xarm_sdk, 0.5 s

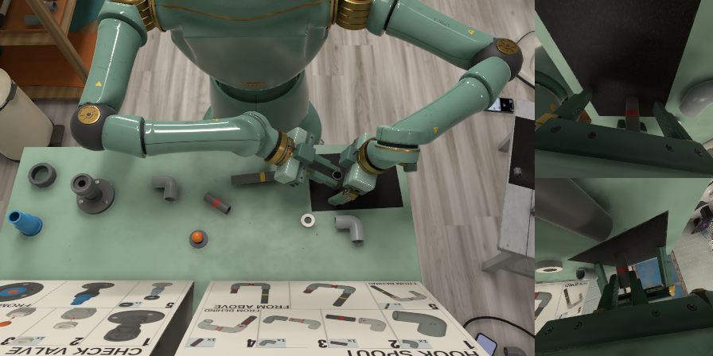R 519 187 50, 19 83 -53, -97 25 4, 19. L 507 210 16, -10 -36 -93, 96 -28 0, 105. Base. Camera 893 80 867, -41 -3 -91, -1 100 -3
right.set_servo_cartesian([518.7, 186.8, 49.5, 175.4, 58.2, -108.6])
right.set_gripper_position(149)
left.set_servo_cartesian([507.4, 209.7, 15.9, -180.0, 22.0, 73.9])
left.set_gripper_position(814)
base.move(0.0, 0.0, 0.0)

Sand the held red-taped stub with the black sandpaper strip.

right.set_servo_cartesian([482.0, 198.0, 47.1, 175.1, 55.8, -109.2])
right.set_gripper_position(0)
left.set_servo_cartesian([507.2, 210.0, 13.2, -179.6, 22.0, 73.9])
base.move(0.1, 0.1, 0.0)
